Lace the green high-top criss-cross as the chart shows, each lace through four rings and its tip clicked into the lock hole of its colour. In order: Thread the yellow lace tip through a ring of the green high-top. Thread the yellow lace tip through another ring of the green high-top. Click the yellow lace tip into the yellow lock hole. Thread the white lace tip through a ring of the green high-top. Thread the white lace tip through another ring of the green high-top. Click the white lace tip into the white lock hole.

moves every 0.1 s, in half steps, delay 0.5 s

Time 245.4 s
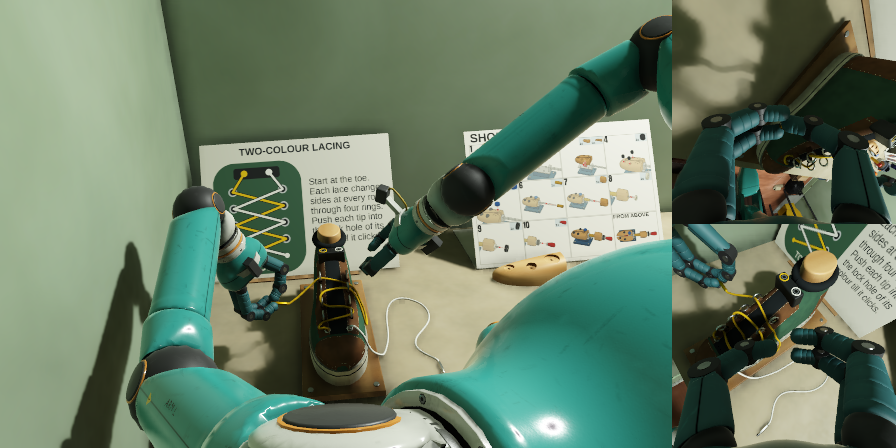C526 R507613450438564545545482588013t500485629i512514630m488514631e608536434 L464629444530592526559461571000t500506629i512498630m488493631e454595356

L470548476480486520500m500503499
L472544480486490514500t500496497i500503498
L476540482494494508500t500496497i500504498m500504498
L482534486t500495497
L486526492t500497499i500502499m500502499e490506492
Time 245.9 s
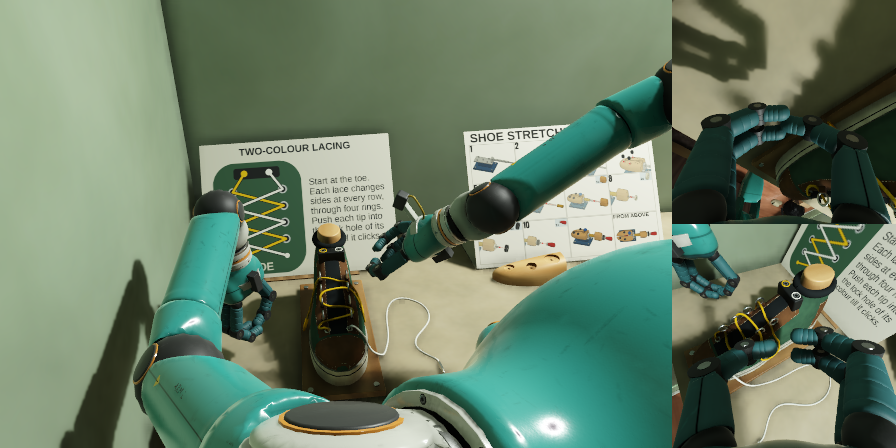C526 R508613450431558544542482589013t500485629i512514630m488514631e614543435 L456640437507599508551489585000t500505629i512497630m488495630e456594358

L490518494t500500501i500499500m500499500
R502500502500500502500 L494510496m500499501
hold
R500500500 L500502500t500499499i500501499
Lt500498498i500502499m500502499
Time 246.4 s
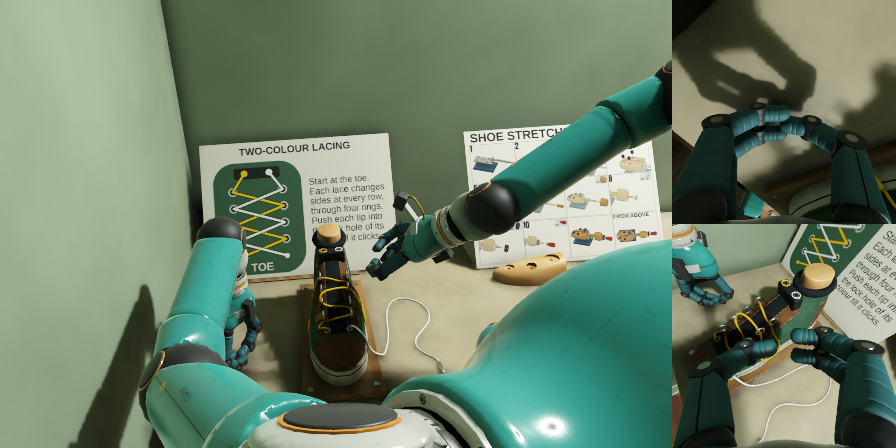C526 R508613450431558544542482589013t500485629i512514630m488514631e614543435 L450650433500600502547498588000t500504628i512498630m488496629e456596357

Li500503499
hold
Lt500498499m500502499
L502498500i500502499
L504490502502500496500t500502500i500498500m500498500
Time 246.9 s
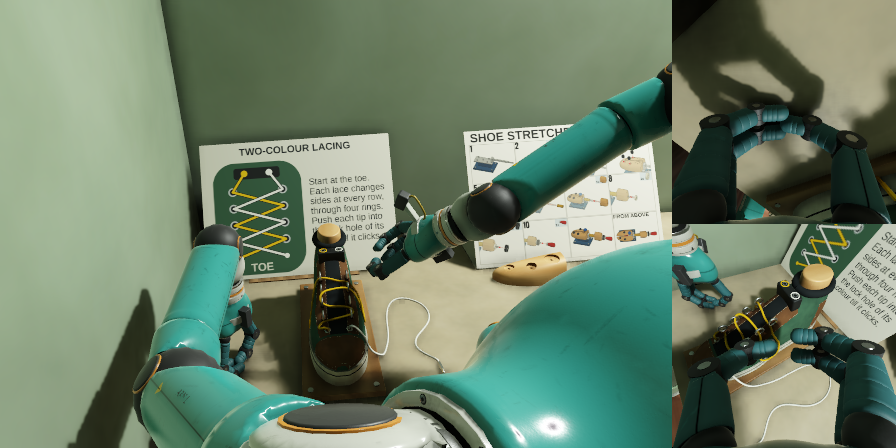C526 R508613450431557544542482589013t500485629i512514630m488514631e614544435 L449651432500600502547498588000t500505629i512496630m488495630e455597356

L504478502504502492500t500507501i500492501m500493501
L508464504506502486500t500510502i500489501m500490501
L516452506508502480500t500509501
L524448512510502476500t500505500
L530448518512502474500
L536450523514502470500
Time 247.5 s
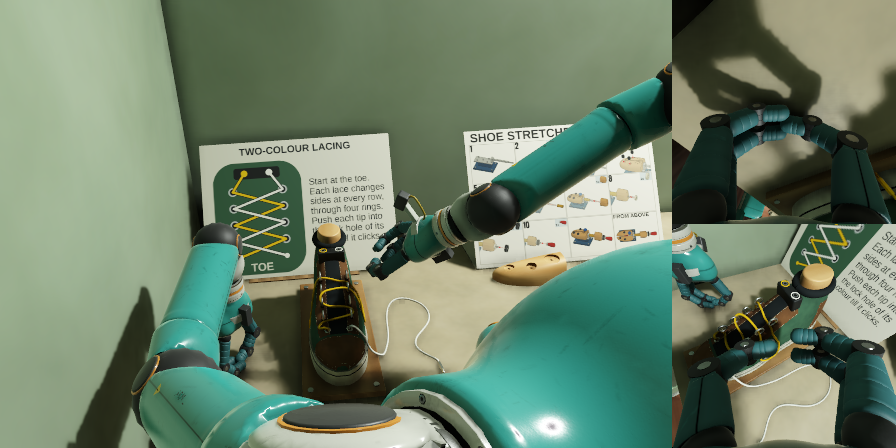C526 R508613450431557544542482589013t500485629i512514630m488514631e614544435 L450649432503600503547496588000t500507629i512495630m488494630e454597356

L540454525517502468500
L540458527517502466500
L540460527517504464500
L540464527519504464500
L538470525519502464500
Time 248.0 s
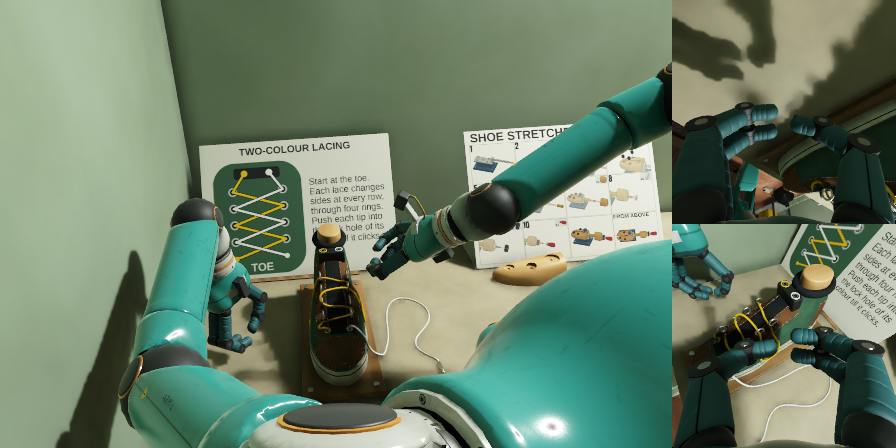C526 R508613450431557544542482589013t500485629i512514630m488514631e614544435 L457635437526596514546475585012t500515629i512486631m488486631e453595356

L534480523517502464500
L530484522517502466500
L528488522517502468500
L526494522516502470500
L518496516512502478500
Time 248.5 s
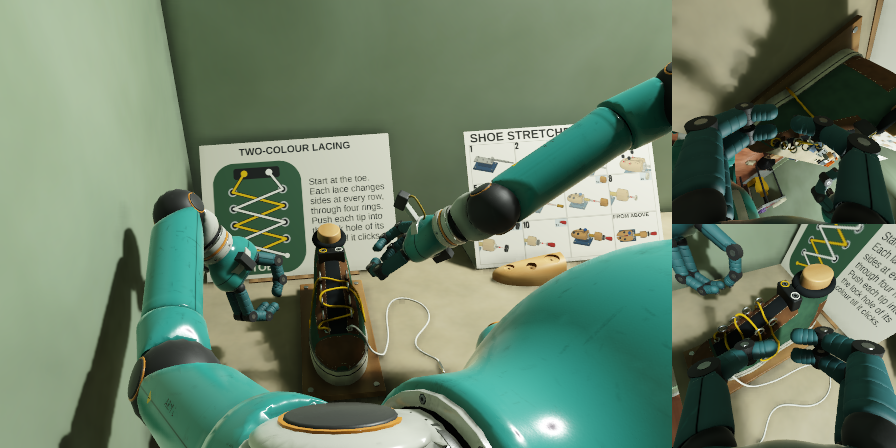C526 R508613450431557544542482589013t500485629i512514630m488514631e614544435 L469624444556578527535448578012t500515629i512486631m488486631e455595357

L512496510506502488500
hold
hold
hold
hold
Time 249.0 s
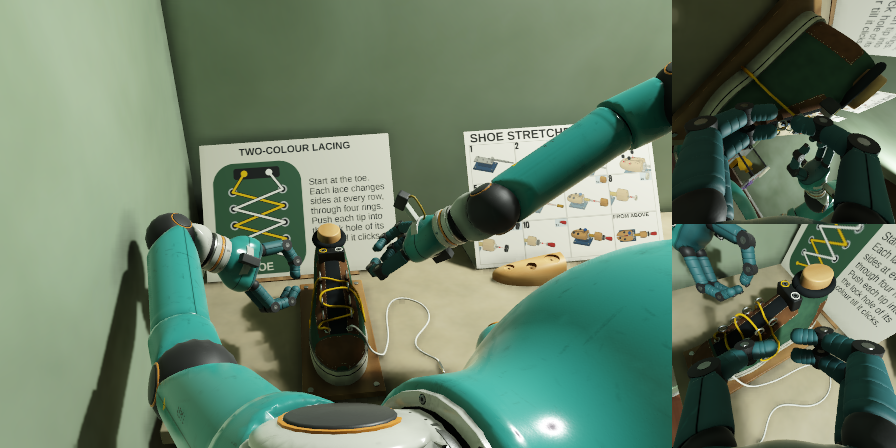C526 R508613450431557544542482589013t500485629i512514630m488514631e614544435 L477620450576555535520429568012t500515629i512486631m488486631e459596359

hold
L504504502
L508506504
L514510506
L520514508
L520514508
L514510506
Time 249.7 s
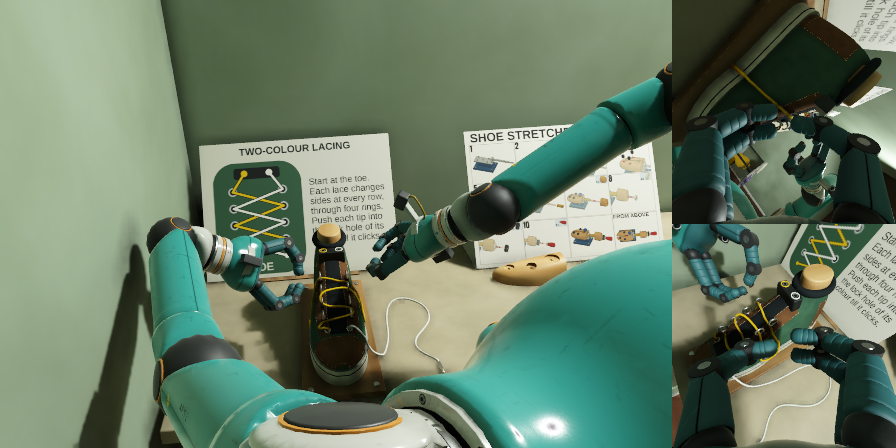C526 R508613450431557544542482589013t500485629i512514630m488514631e614544435 L477620450577553535519428567012t500515629i512486631m488486631e460596360

L510508504
L510506504
L508504502
L506502502
hold
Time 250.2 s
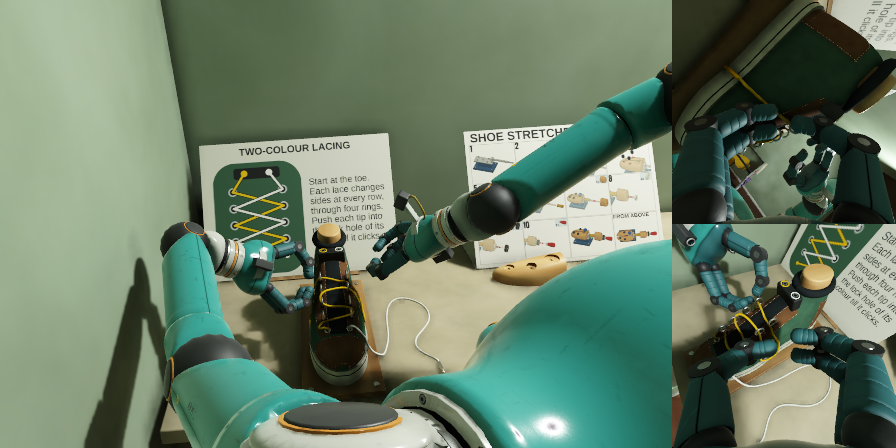C526 R508613450431557544542482589013t500485629i512514630m488514631e614544435 L482623452577553535519429567012t500515629i512486631m488486631e462596361

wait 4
L502500500t500495501i500506500m500504501
L500500500
L500500500t500495500m500505500
Lt500496500i500506500m500505500
Lt500496500i500506500m500505500
L500500500i500506499m500505500
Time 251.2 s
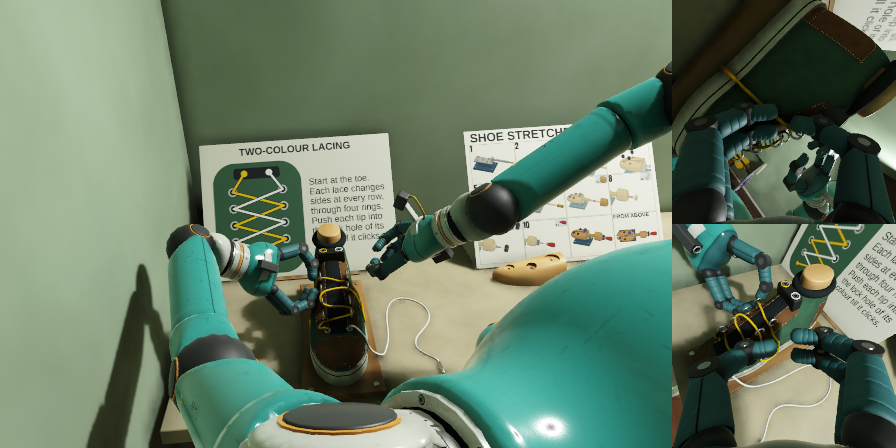C526 R508613450431557544542482589013t500485629i512514630m488514631e614544435 L483624453577553535519428567012t500515629i512486631m488486630e463597361

Lt500496499i500506499m500505500
Lt500496499m500505500
Lt500495500m500505500
hold
Lt500499499m500502499
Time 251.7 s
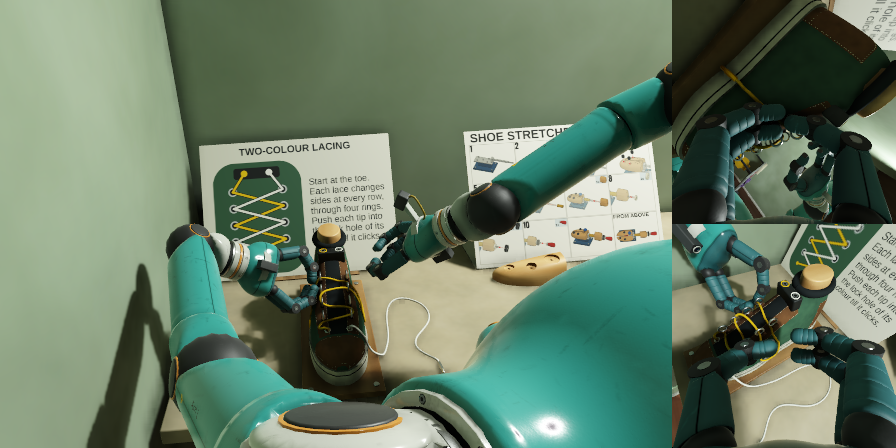C526 R508613450431557544542482589013t500485629i512514630m488514631e614544435 L483624453577553535519429567000t500508630i512495631m488493630e463596361

Lt500496496i500505497m500504497
Lt500494495i500507496m500506496
Lt500493495i500507496m500506496
hold
hold
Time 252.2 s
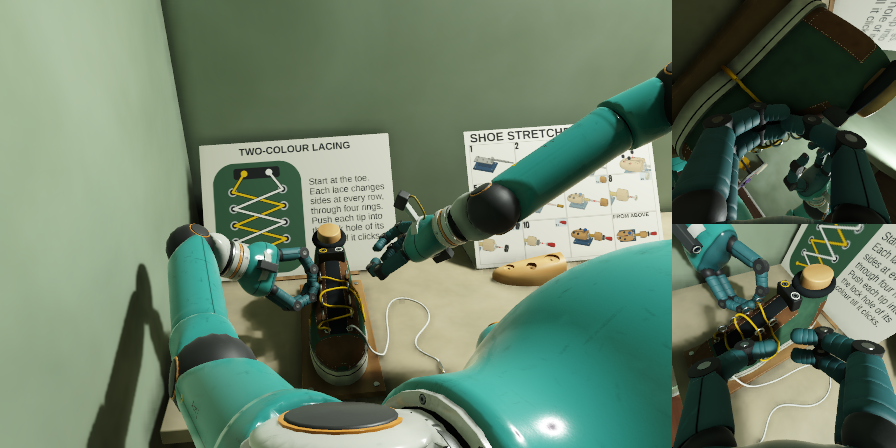C526 R508613450431557544542482589013t500485629i512514630m488514631e614544435 L483624453577553535519428567000t500505631i512497632m488496632e463596361

L496498498
L494498498
L488496496
L482492496
L480490494
